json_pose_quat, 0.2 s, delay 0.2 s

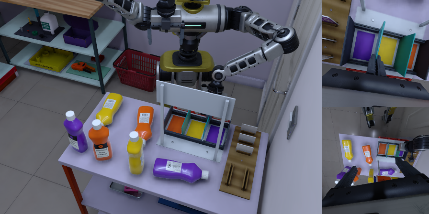R 319 -124 422, 0 0 -100, 0 100 0, 110. L 404 78 76, 33 -13 -93, -34 -94 0, 3. Base. Camera 1347 -135 1103, -70 0 -72, -1 100 0
{"right": {"position": [0.319, -0.124, 0.422], "rotation": [0.000, 0.001, 1.000, 0.000], "gripper": 0.110}, "left": {"position": [0.404, 0.078, 0.076], "rotation": [0.034, 0.969, -0.169, 0.177], "gripper": 0.003}, "base": [0.000, 0.000, 0.000]}

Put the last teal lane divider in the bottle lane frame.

{"left": {"position": [0.403, 0.078, 0.066], "rotation": [0.029, 0.972, -0.170, 0.159], "gripper": 0.000}}
